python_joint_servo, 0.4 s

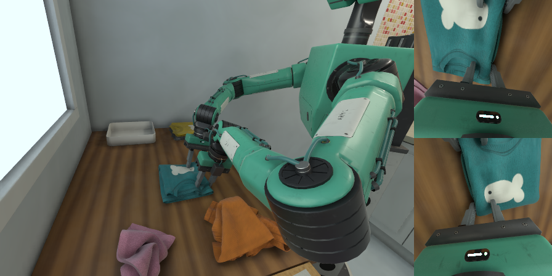R joints 73 3 -95 87 67 -68 -38, 524 169 800, 11 26 -96, 80 55 24, 35. L joints 57 63 -84 130 47 -76 14, 455 268 800, 29 1 -96, -80 -54 -24, 35. Torso joints 611. Base. Camera 334 818 1227, 20 -89 -41, -96 -25 8
right.servo_j([1.267, 0.048, -1.660, 1.513, 1.169, -1.187, -0.669])
right.gripper.move(0.035)
left.servo_j([0.996, 1.099, -1.471, 2.262, 0.821, -1.323, 0.248])
left.gripper.move(0.035)
torso.move(0.611)
base.move(0.000, 0.000, 0.000)

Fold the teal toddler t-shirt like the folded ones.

right.servo_j([1.264, 0.045, -1.663, 1.509, 1.165, -1.184, -0.667])
right.gripper.move(0.023)
left.servo_j([0.993, 1.095, -1.472, 2.257, 0.818, -1.324, 0.256])
left.gripper.move(0.023)
